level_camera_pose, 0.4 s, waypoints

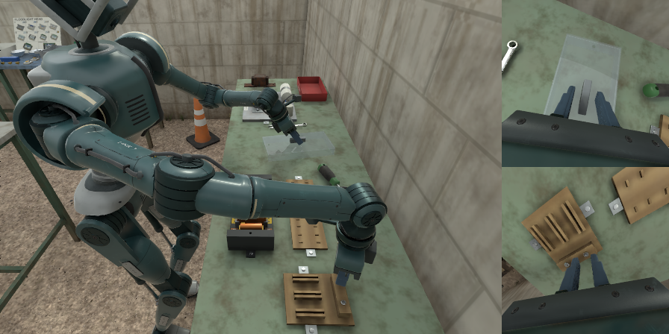R 185 558 345, 0 100 -1, 34 1 94, 22. L 167 571 929, 57 82 8, 14 0 -99, 38. Camera 623, -1 61 80, 100 2 0
R546640336500600499534501594022 L542643482557582508514500401038

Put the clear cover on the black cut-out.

L542643482557581509514500401000
